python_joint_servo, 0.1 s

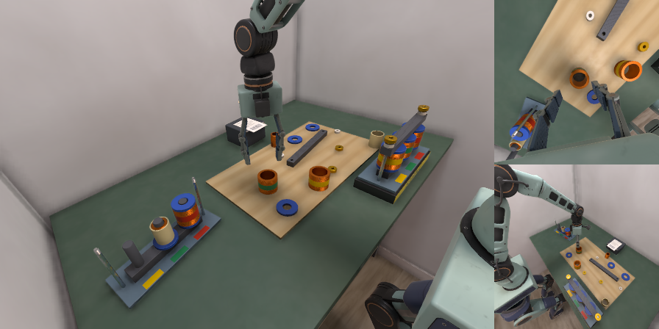R joints -3 28 -2 104 2 48 38, 510 15 935, 0 1 -100, -61 -79 0, 72. Torso joints 348. Base. Camera 130 384 1276, 64 -52 -57, -68 -73 -9
arm.servo_j([-0.052, 0.489, -0.031, 1.818, 0.030, 0.838, 0.661])
arm.gripper.move(0.072)
torso.move(0.348)
base.move(0.000, 0.000, 0.000)

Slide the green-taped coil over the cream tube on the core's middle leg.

arm.servo_j([-0.034, 0.534, -0.035, 1.841, 0.029, 0.771, 0.638])
